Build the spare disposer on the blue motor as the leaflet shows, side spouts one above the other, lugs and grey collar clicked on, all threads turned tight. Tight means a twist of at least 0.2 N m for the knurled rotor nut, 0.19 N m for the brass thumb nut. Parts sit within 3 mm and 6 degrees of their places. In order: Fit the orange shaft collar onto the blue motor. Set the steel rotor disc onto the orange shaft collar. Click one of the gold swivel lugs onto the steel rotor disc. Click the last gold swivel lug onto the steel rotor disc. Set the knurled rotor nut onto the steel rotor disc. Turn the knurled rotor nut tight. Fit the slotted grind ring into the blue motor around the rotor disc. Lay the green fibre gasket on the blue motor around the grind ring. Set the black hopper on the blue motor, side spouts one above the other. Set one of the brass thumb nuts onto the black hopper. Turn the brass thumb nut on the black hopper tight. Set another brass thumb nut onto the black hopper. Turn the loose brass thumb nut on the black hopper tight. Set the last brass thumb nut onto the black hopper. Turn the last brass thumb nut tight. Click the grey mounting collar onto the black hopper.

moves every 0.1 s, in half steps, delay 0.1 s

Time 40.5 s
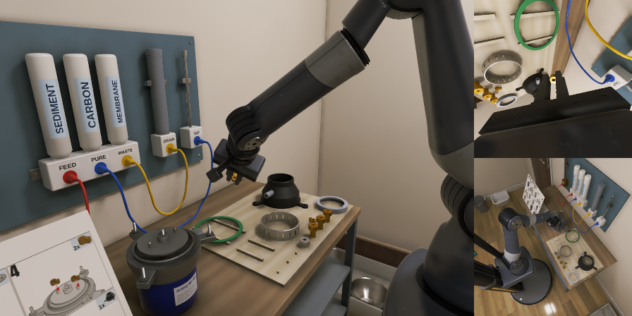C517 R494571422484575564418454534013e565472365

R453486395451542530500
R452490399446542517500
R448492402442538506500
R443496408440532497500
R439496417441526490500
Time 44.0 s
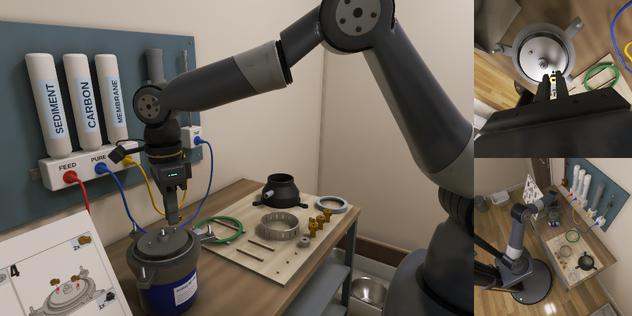C517 R465575381500600500460500592013e542485366

R502510501502502501500
R502508501
R503508499
R504508502
R504508502
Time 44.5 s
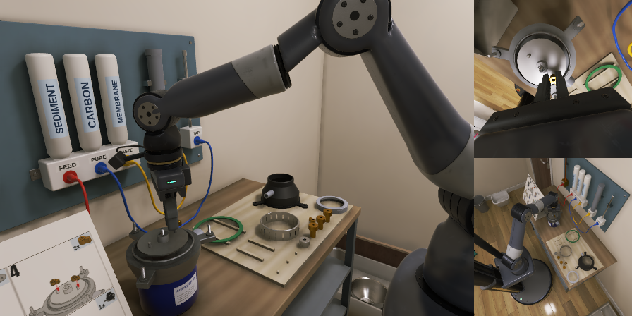C517 R465578381500600501461499592013e542486366

R502508501
R502510501
R502510501
R502510501
R502514501
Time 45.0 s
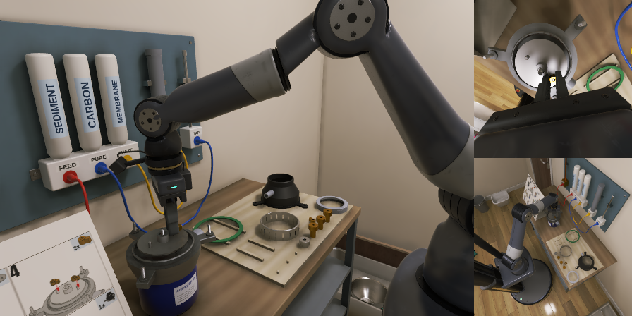C517 R465580381500600501461499592013e541487366

R503516499
R503520499
R502522501
R502520501
hold
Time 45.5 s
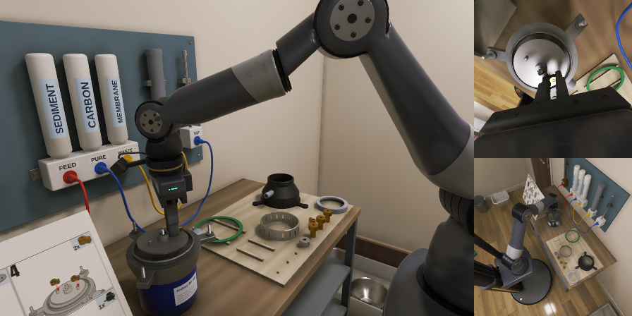C517 R465580381500600501461499592013e541487366

hold
R502510501500500500511
R504502502
R502496501
R503496499
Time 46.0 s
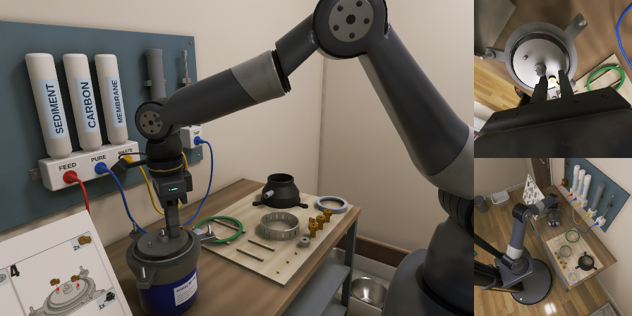C517 R465581381500600500461500592024e541487366

hold
hold
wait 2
R503498497500500500486
hold
hold
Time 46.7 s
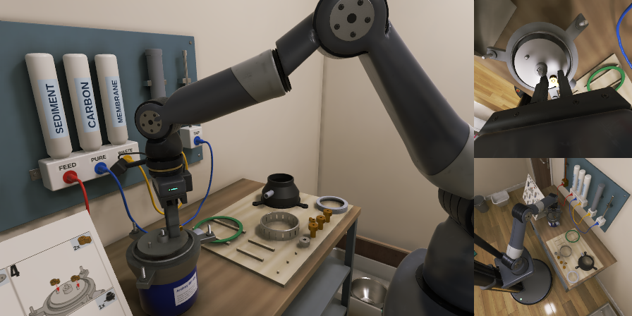C517 R465580381500600501461499592014e541487366

hold
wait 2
R503498499500494500500
R503498499500486500500
R504498500498482499500
R505498498498482499500
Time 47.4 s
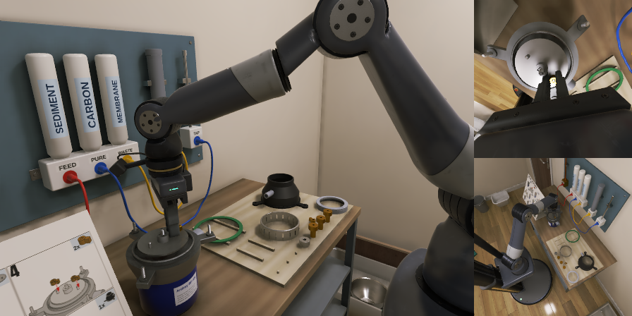C517 R465580381500600501455499590013e541487366

R505498498500488500500
hold
hold
R503498499500500500500
hold
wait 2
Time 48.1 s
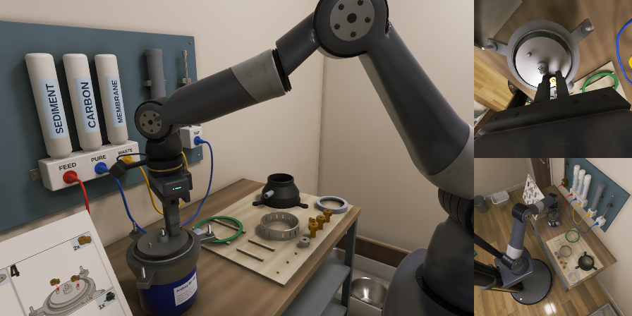C517 R465580381500600501450499587013e541487366

hold
hold
hold
hold
R503498499500500500510
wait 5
R504498502500500500476
hold
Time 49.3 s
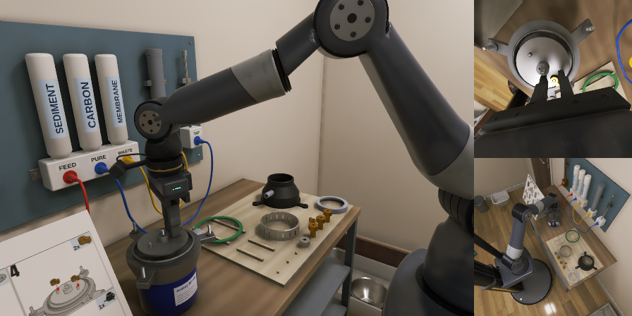C517 R465580381500600501450499587022e541487366

hold
R502498501
hold
hold
R503498499499492502500
R503500499499484502500
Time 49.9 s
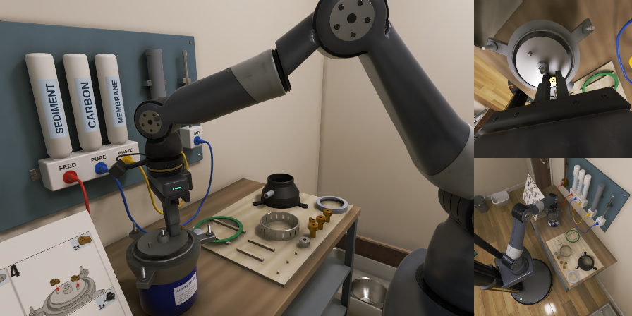C517 R465580381500600501449500586013e541487366

R505500498500482500500
R506500496498484499500
R508500497498490499500
hold
hold
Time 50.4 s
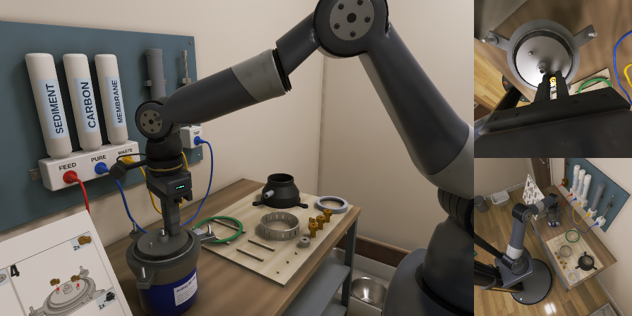C517 R465580381499600500440499580013e541486366

R509498495
R509496495
R507494494
R506494496
R506494496
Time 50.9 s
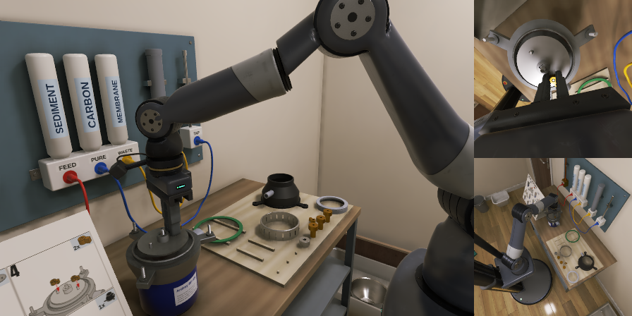C517 R465580381499600501440499580013e541486366

hold
hold
hold
R506494496
R506492496
hold
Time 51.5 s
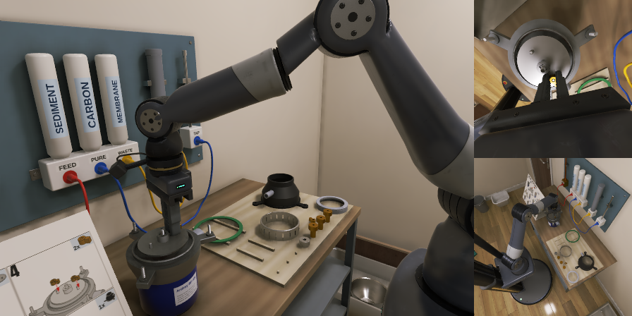C517 R465580381499600501440499580013e542486366

R506492496
hold
hold
R505492498
R505490498
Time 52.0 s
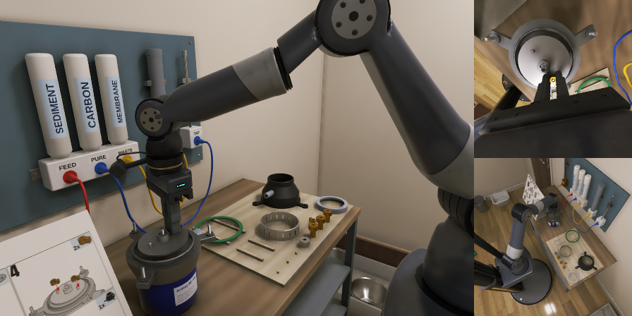C517 R465579381499600501440499580013e542486366

hold
hold
R503488497
R503486497
R503484497
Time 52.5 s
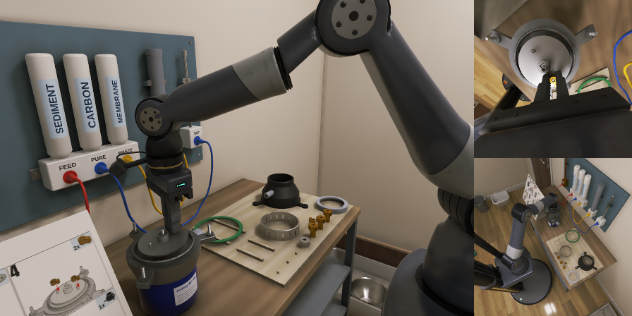C517 R465579381500600501440499580013e542486366

hold
R503484499
hold
hold
R503482499
R503480499
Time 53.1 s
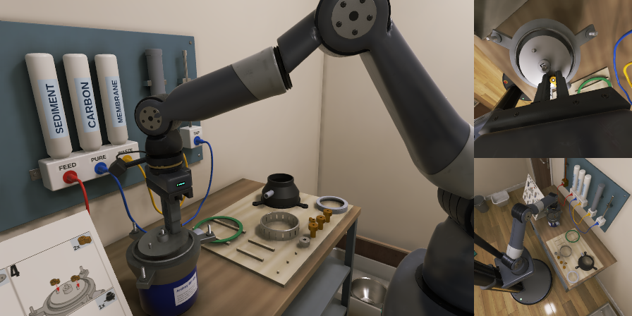C517 R465579381500600500440500580013e542486366

R504482500500498500500
R504496502
R503498499
R503498499
hold
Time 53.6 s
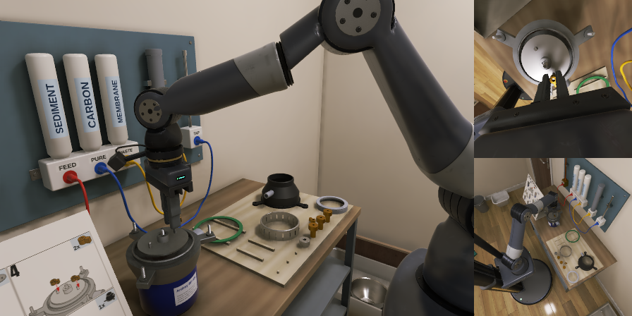C517 R465576380500600500439500579013e543485365

hold
R502498501494494504500
R502498501490488508500
R503498499487488509500
R503498499487488509500
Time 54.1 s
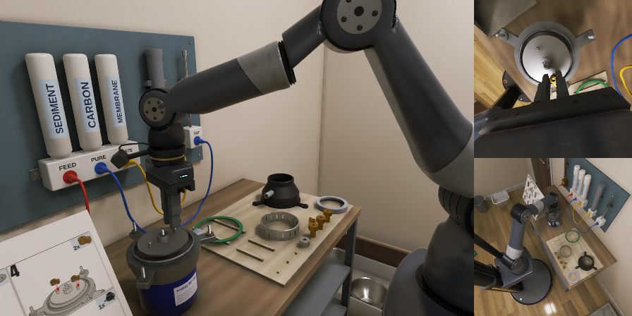C517 R465576380496600494434502575013e544484367

R502498501492492507500
hold
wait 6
R504498502
R504500502
R502504501
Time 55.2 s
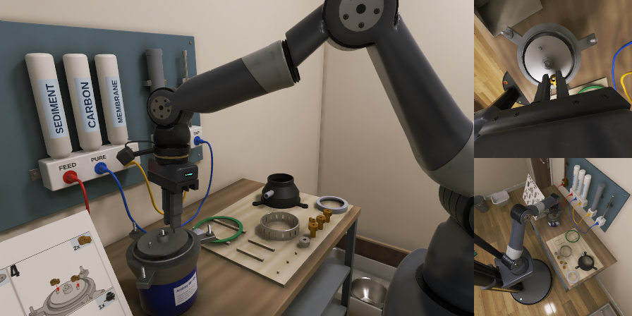C517 R465576380493599490431502572013e545484368

R502508501
R502510501
R504508502
R504508502
R503508499
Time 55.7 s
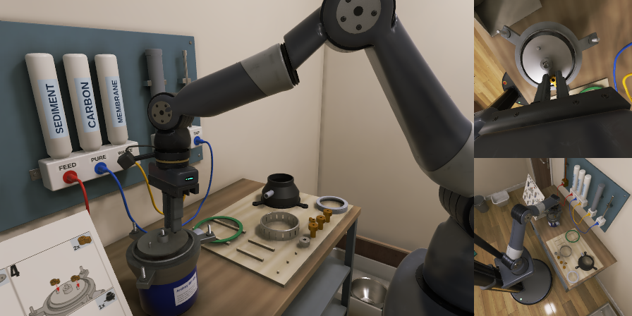C517 R465579381493599490431502572013e544484368

R503508499
R502508501
R502508501
R502512501
R503516499
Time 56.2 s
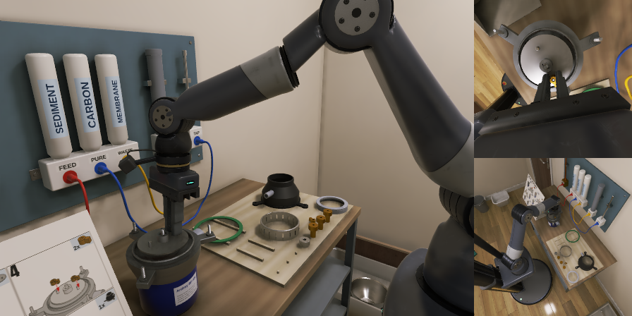C517 R465580381492599490431502572013e544485368

R503516499
R503516499499500497500
R503514499
hold
hold
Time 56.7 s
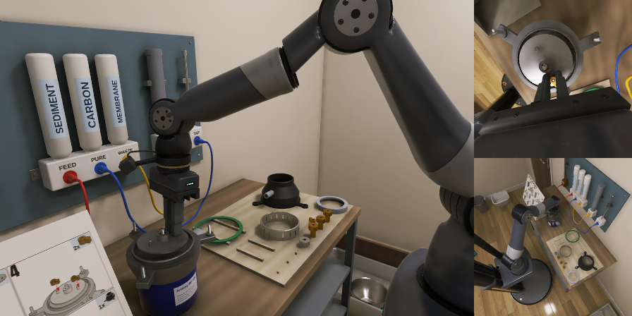C517 R465581381492599490431502573013e543485368

R503506499501500498511
R504500500
R504498502
hold
R502498501
hold
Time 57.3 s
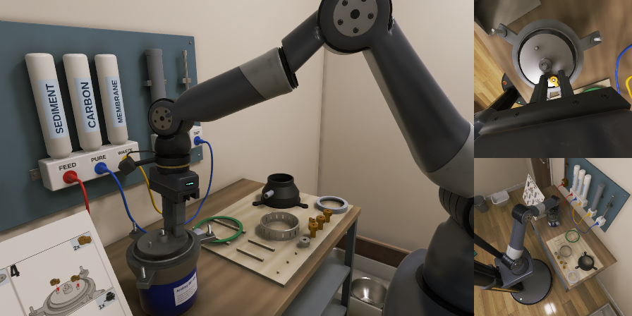C517 R465581381493599491431502573024e543485368

hold
hold
R502478501
R507458503
R527452519499492502500
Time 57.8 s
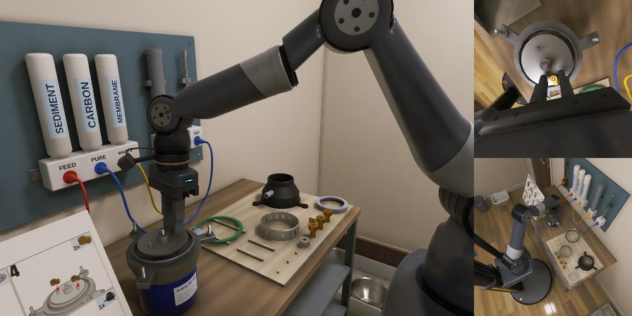C517 R466576381493599491431502573024e545484368

R550460536501484503500
R576488555501476498500
R596520568502470492500
R605534574502464492500
R605536574502460495500
